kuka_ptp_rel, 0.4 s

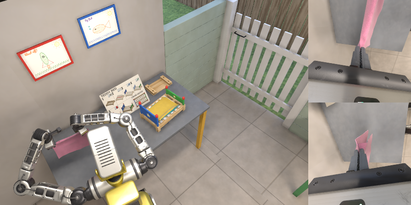R joints 124 -4 -83 69 102 -101 152, 433 83 432, 34 0 -94, -92 -21 -33, 2. L joints 120 57 -78 100 100 -108 -46, 435 282 430, 34 -1 -94, -94 1 -34, 2. Torso joints 399. Base. Camera -549 -61 1606, 62 -24 -75, -44 -90 -7

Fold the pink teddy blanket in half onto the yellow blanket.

R: GRIP(3.1)
L: GRIP(3.1)
SET_base({forward -10.5, left 1.1, turn_left -11.66})
